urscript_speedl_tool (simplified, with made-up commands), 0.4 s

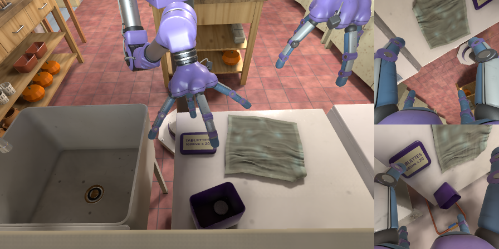R 22 473 386, 20 88 -43, 24 -47 -85, 195, tips 0 -107 179, 145 0 158, 0 107 179, -145 0 158. L 357 361 537, 0 100 0, -98 0 -21, 195, tips 0 110 179, 110 0 179, 0 -110 179, -110 0 179. Camera 643, -3 77 64, 100 4 0

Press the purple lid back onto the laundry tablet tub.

right: speedl(in_tool([0.004, -0.023, -0.001, 0.12, 0.01, -0.45]), a=5)
right: rq_move(44)
right: set_thumb([0.000, 0.010, 0.000])
right: set_index([0.000, 0.000, 0.000])
right: set_middle([0.000, -0.024, 0.001])
right: set_ring([0.000, 0.000, 0.000])
left: speedl(in_tool([0.000, 0.000, 0.000, 0.00, 0.00, 0.00]), a=5)
left: rq_move(0)
left: set_thumb([0.000, 0.000, 0.000])
left: set_index([0.000, 0.000, 0.000])
left: set_middle([0.000, 0.000, 0.000])
left: set_ring([0.000, 0.000, 0.000])
